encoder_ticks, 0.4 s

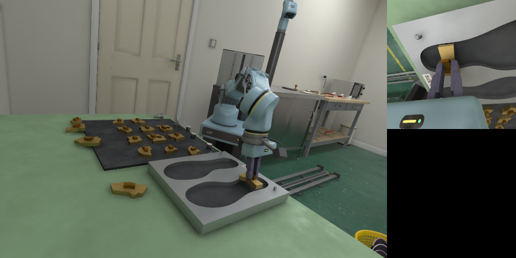R joints -19 69 -18 34 0 86 107, 774 199 59, 10 14 -99, 82 -58 0, 13. Torso joints 402. Camera 1356 172 336, -92 -25 -31, -31 94 17
1836,2831,1842,2435,2046,3022,3265,13,402

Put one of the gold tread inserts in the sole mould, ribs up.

1836,2835,1844,2442,2052,3008,3267,0,402
